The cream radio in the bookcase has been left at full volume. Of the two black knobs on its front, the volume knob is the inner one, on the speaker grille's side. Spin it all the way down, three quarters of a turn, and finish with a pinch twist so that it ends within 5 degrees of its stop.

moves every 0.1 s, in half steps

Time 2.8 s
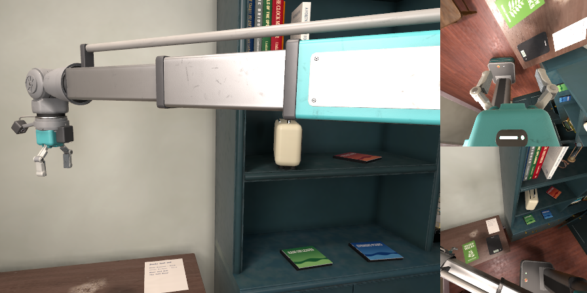C509 R405543422500600500522500598070e428494410

hold
R503500503500500502500
R508500508503500505500
R520498516507500513500
R532496523510500518468
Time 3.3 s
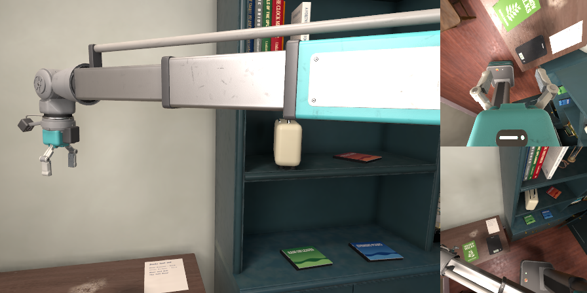C509 R408543424493600504522498598069e432494410

R545492534515500527500
R558488544520502534500
R574480552521506538500
R585474554520510540500
R593470552518518541500
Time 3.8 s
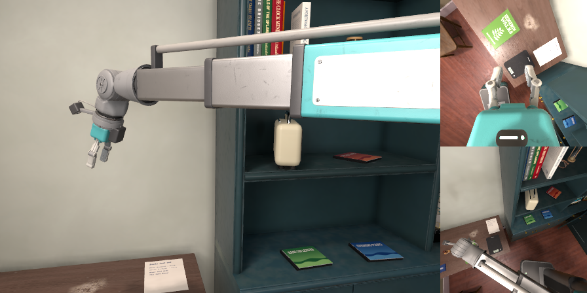C509 R427538437462590522530489595038e462494412

R598468549513524538500
R603468543504528536500
R604470541500532533500
R605474537495534532500
R606478532491534531500
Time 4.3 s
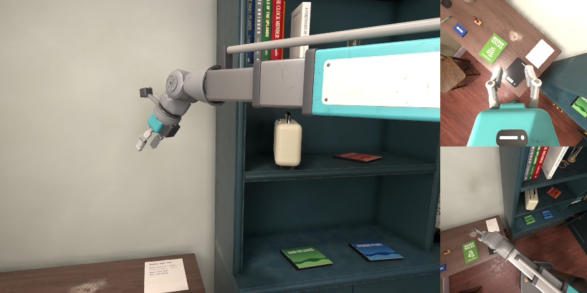C509 R452531448445576536554500584038e497494413

R608482530487536530500
R607484528484536528500
R605486526482536527500
R606488524479538525500
R606490524477538524500
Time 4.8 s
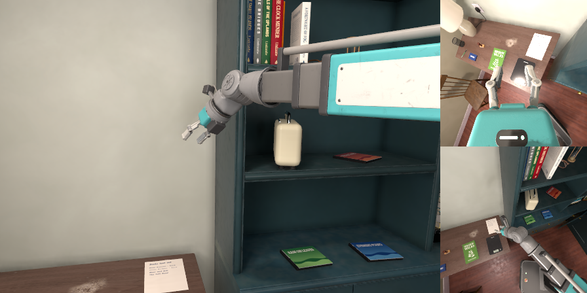C509 R484527456440566545577532555038e526494413

R608492522475536524500
R606494522475536524500
R606496520475536524500
R607496520475536524500
R609498519475536524500
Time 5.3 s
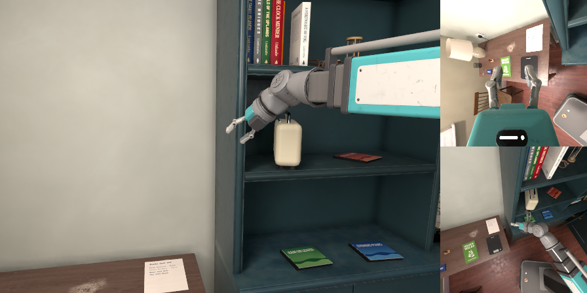C509 R510525461440564549579558522038e551494414

R609500517473536523500
R609500517473534523500
R609498517475534523500
R611500517474534521500
R613500516474534521500
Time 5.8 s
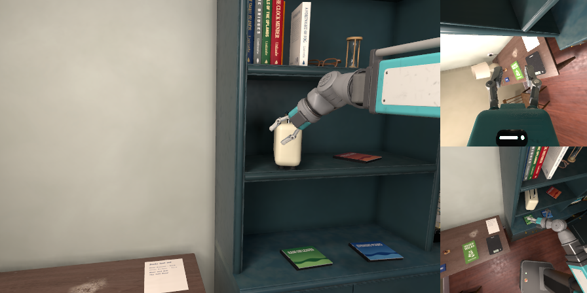C509 R544525466443563552562575478038e575494415

R613500518474532521500
R615502518476530520500
R619502517478530520500
R621502516479528517500
R622504518479526517500
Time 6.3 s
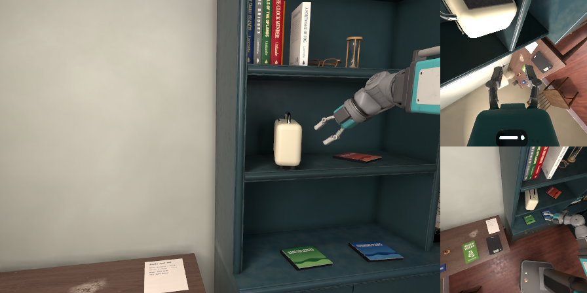C509 R576525470445564554537576447038e600494418

R624504518481524515500
R627504517484522512500
R623502516488518509500
R615502516491512506500
R598502514493508504500
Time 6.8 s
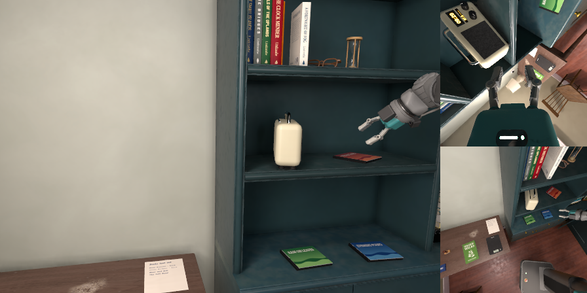C509 R609526474447565555519572433038e626494422

R581502512497504503500
R556502509498502500500
R536502506
R517502502
R506500501
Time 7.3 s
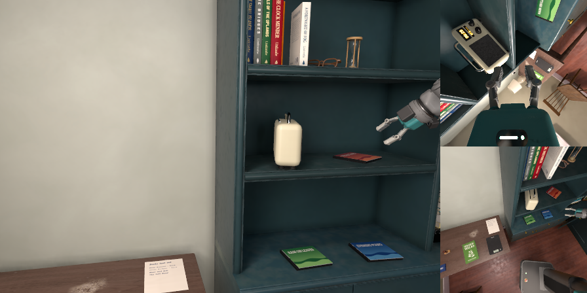C509 R620526476447565555517571432038e638494425

hold
hold
R498502500
R498506500
R500516500e500516500
R500528500e500528500
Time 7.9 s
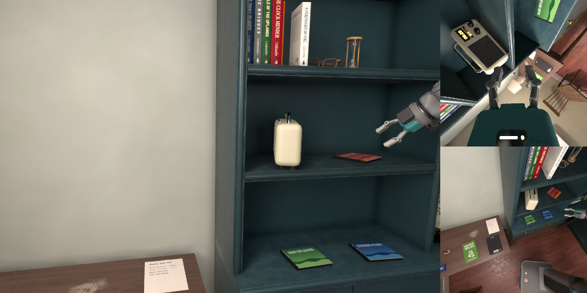C509 R620528476448565555517571432038e638496425

R500540500e500538500
R500548500e499544502
R500556500e497546503
R500554500e497544503
R500554500e499544502
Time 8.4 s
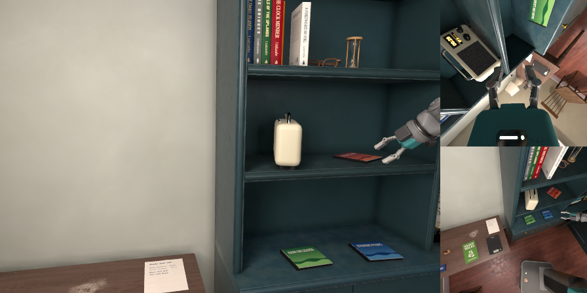C509 R620541476448566554518570431038e637507425

R500554500e499544502
R500552500e498544500
R500550500e500544500
R500550500e500544500
R500552500e498544500
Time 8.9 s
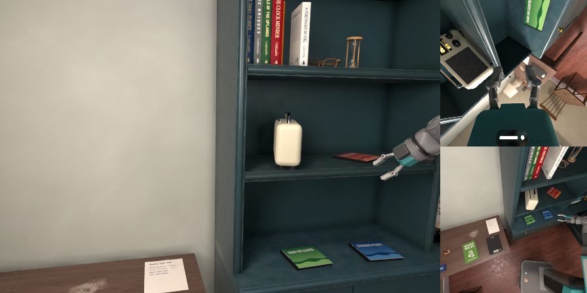C509 R620552476448566554518570431038e637520425

R500552500e500544500
R500552500e500544500
R500552500e500544500
R500552500e498544500
R500550500e500544500
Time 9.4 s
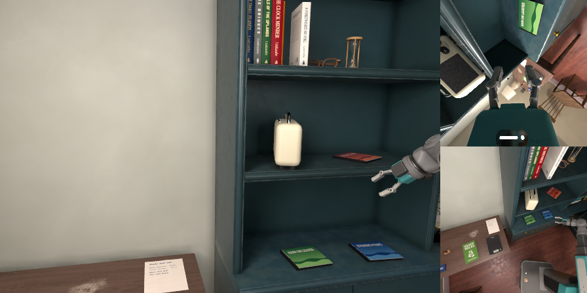C509 R620566476448567554518570431038e637532425

R500550500e500544500
R500546500e500544500
R500538500e501544498
R500526500e501530498
hold
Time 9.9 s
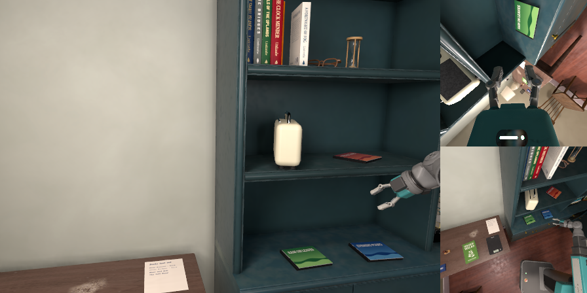C509 R620576476448565555517571432038e638544425

hold
hold
hold
R501500506499502502500
R502498516496504507500
R499492529492506516500
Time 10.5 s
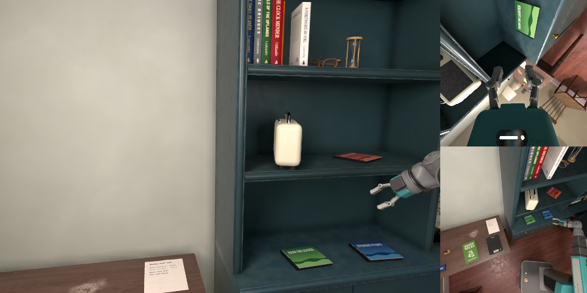C509 R620575477447565555515570431038e638544427

R493484539490506527500
R480470544487502542500
R469454542484500553500
R466446537479498560500
R468440530478496561500
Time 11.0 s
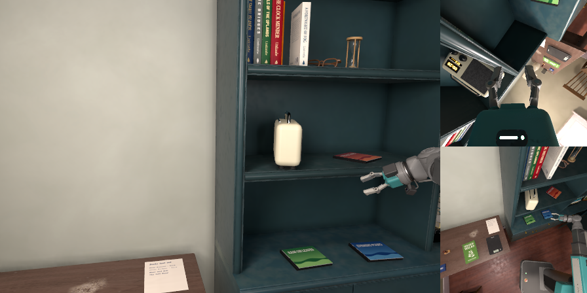C509 R615566488425546548487560421038e643544441

R472438527473496560500
R475438524469496559500
R481442525462494556500
R486446526455492554500
R489454533450494547500
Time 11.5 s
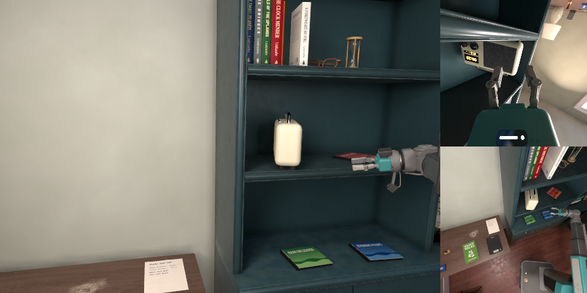C509 R609551495407515534469518407038e646544454

R491464539444494542500
R493478547440496533500
R493490555436498525500
R490496560435498522500
R488498562435498520500
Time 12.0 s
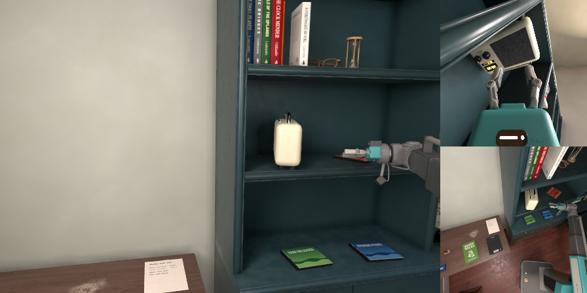C509 R606546509404504527474457414038e646544471

R485500565436498517500
R477500569438498515500
R472500571442496514500
R470500573446496513500
R465500576451496510500
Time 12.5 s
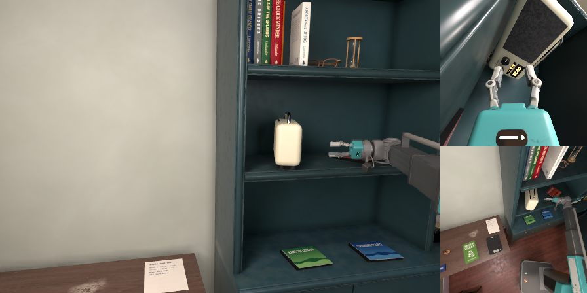C509 R600546527402504521486414450038e642544492

R460500575457496508500
R462500565466496506500
R468500549476496504500
R481500531486496503500
R488500519492498502500
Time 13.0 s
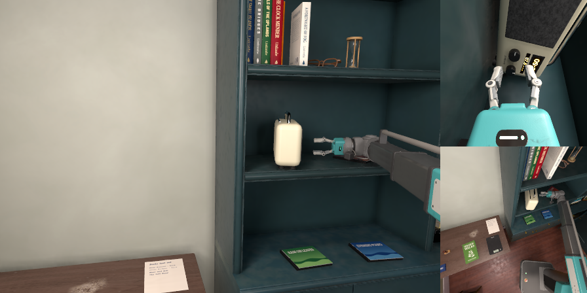C509 R591546543401504516492403476038e635544510

R494500510
hold
hold
R496500501
R490500500
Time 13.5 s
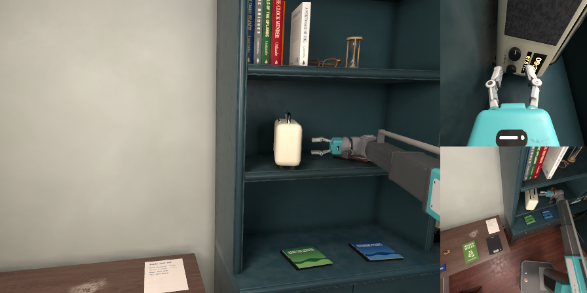C509 R590546544401504516492403477038e635544512

R480500501
R472500503
R466500504
R462500505
R464500504
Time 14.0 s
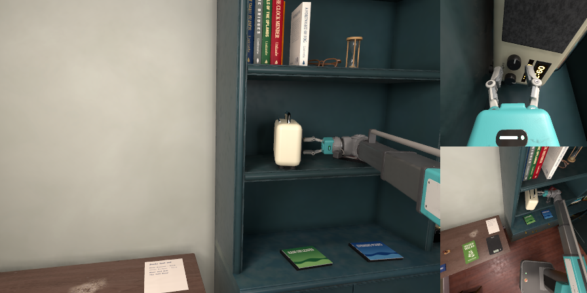C509 R581546545401504516492403477038e628544512

R468500505
R478500503
R486500501
hold
R498500500
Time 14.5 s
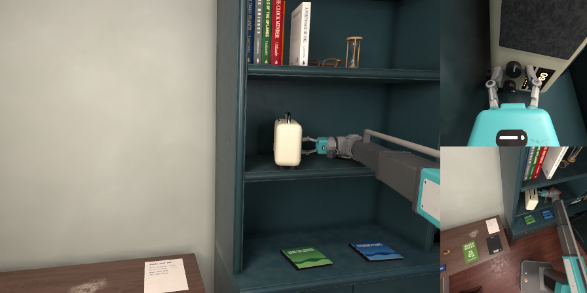C509 R577546546401504516492403477038e623544513

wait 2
R500500500502500500482
hold
R500500500502500500500
R500500500506500499500
R500500500522500497500
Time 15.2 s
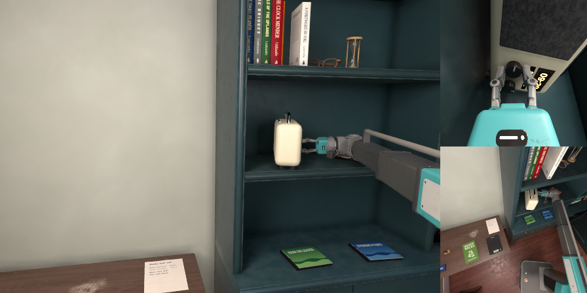C509 R577546546401504516492404474027e623544513

R500500500542498494500
R500502500565496489500
R500502500583496486490
R500502500591496486500
R500502500593494486500
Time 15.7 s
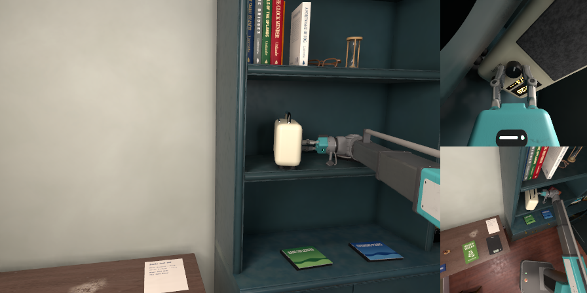C509 R577546546401504517485438423027e623544513

R499502502593494484500
R499502502593494484500
R500502502593494484500
R500502502593496484500
R501502504593496484500
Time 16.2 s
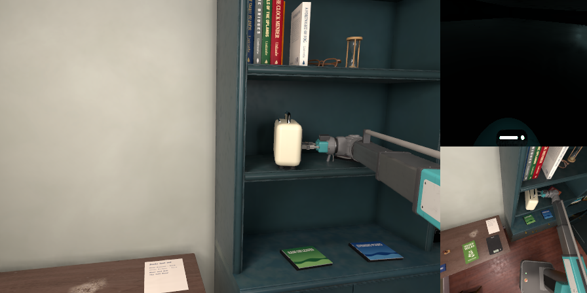C509 R577546545401503516485520403027e623544512

R501502504594494482500
R501502504594494482500
R499502504593496484500
R501502504593496484500
R501502504593496484500
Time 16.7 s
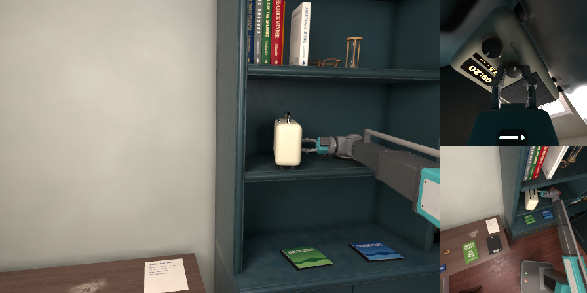C509 R577546545401504516496588453027e623544512

R501502504587496485500
R501502504569496488500
R501502506548498493510
R501502506524500496505
R501502504500500500500
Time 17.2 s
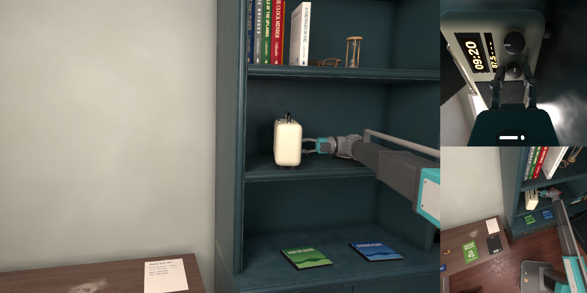C509 R577546546401504516505600505031e623544513

R500502500474500504500
R500500498448502508500
R500500500425504512500
R500498500411504513500
R500500500407504514500
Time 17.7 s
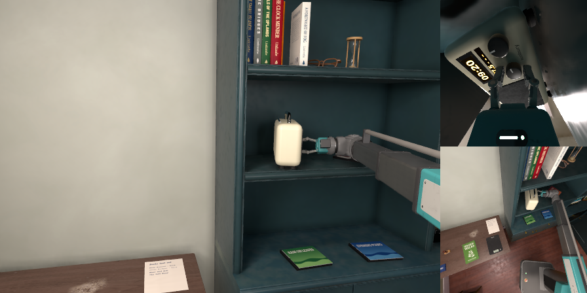C509 R577546546401504516497589455032e623544513

R500500500407504514500
R500500500405504516500
R500500500405504516500
R500500500405504514500
R500498500405504514500
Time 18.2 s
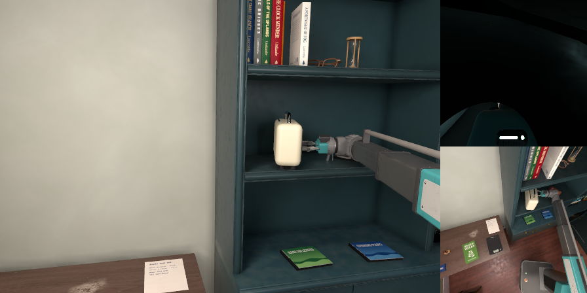C509 R577546546401504515486521403032e623544513

R500498500414504512500
R500500500432504510500
R498500500454502507488
hold
R500500500506500501500
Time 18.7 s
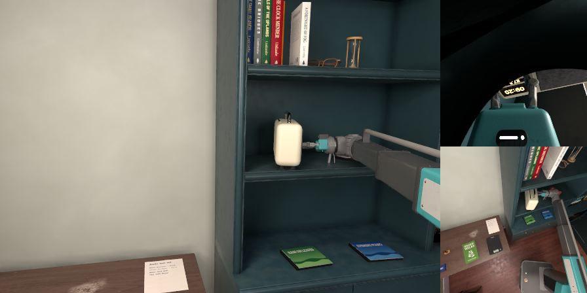C509 R577546546401505515484467407029e623544513

R500500500532500496500
R500502502558498492500
R500502502579496487500
R500502502591496484500
R500500502595496484490
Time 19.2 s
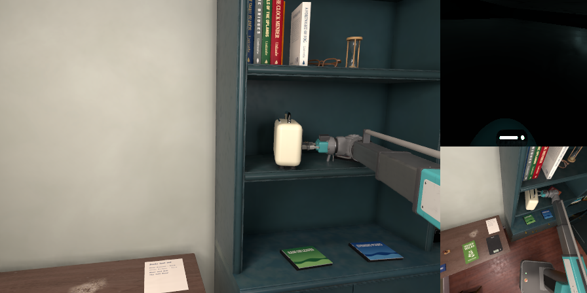C509 R577546546401504516485523404027e623544513

R500500502593494484500
R500500502581494487500
R500502502563496489500
R500502502537498493500
hold
